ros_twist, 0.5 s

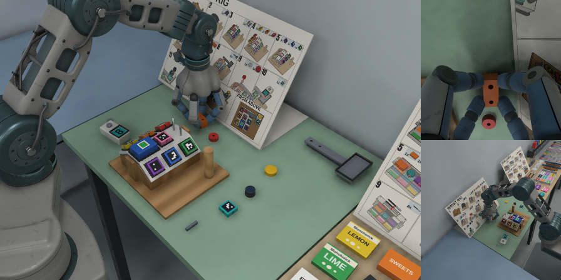R 586 151 25, 0 0 -100, 59 -81 0, 32, tips 0 -25 156, 24 0 156, 0 26 156, -24 0 156. Base. Camera 16 -527 747, 49 55 -67, 74 -67 -1

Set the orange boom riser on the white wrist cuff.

twist: {linear: {x: -0.001, y: -0.001, z: 0.023}, angular: {x: 0.00, y: 0.00, z: 0.00}}
gripper: {position: 0.016}
thumb: {thumb_x: 0.000, thumb_y: 0.008, thumb_z: -0.005}
index: {index_x: -0.012, index_y: 0.000, index_z: -0.009}
middle: {middle_x: 0.000, middle_y: -0.010, middle_z: -0.008}
ring: {ring_x: 0.010, ring_y: 0.000, ring_z: -0.008}
cmd_vel: {linear: {x: 0.000, y: 0.000}, angular: {z: 0.000}}
